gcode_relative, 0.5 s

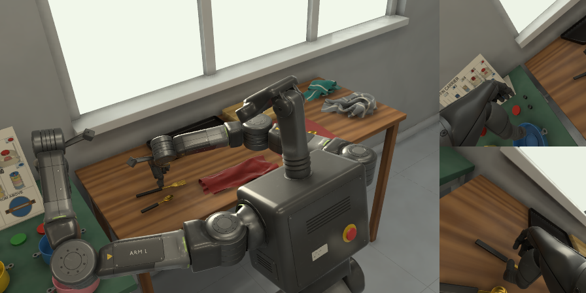R 603 158 37, 0 0 -100, 98 -20 0, 13, tips 18 27 106, 18 67 108, 6 43 74, -10 40 66, -22 39 59. L 546 463 222, 1 0 -100, -100 0 -1, 72, tips 15 -3 125, 21 -90 126, 4 -91 125, -13 -91 122, -28 -93 108. Base. Camera -510 584 937, 71 -44 -55, -56 -83 -6

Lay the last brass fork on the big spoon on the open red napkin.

T1 G91 G1 X-0.2 Y-1.5 Z-5.9
T2 G91 G1 X0.0 Y0.0 Z0.0 A0.0 B0.0 C0.0 S72.1
